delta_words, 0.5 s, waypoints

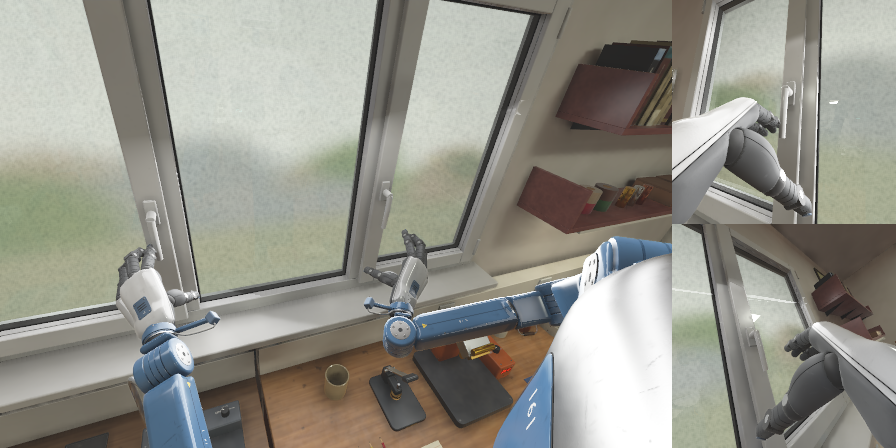R 217 582 807, -29 15 95, 67 -67 31, 136, tips 21 -16 175, 30 149 177, 5 149 178, -18 150 173, -40 147 146. L -376 583 645, -11 39 92, 68 70 -21, 136, tips 21 16 175, 26 -150 176, 5 -149 178, -17 -150 172, -40 -147 146. Camera 1984, 5 52 85, 100 -9 0

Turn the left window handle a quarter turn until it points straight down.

R right 3 down 1 close 1t500500500i500500500m500500500r500500500l500500500 L left 12 up 2 near 29 cw 1 tipleft 1t500500500i508513505m500500500r500500500l500500500
